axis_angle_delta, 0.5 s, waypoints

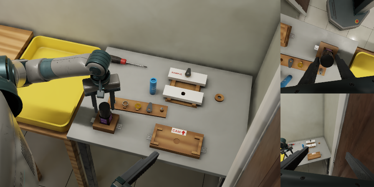R 429 -179 663, 64 57 -52, 62 -78 -9, 128. L 357 400 119, 0 0 -100, -100 3 0, 53. Base. Camera 287 -406 1260, 16 58 -80, 97 -25 1

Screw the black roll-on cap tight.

right position: -0.1 0.1 0.0
left position: 0.0 0.0 0.0; rotation: 0.00 0.00 1.00 22.0
base: 0.0 0.0 0.0
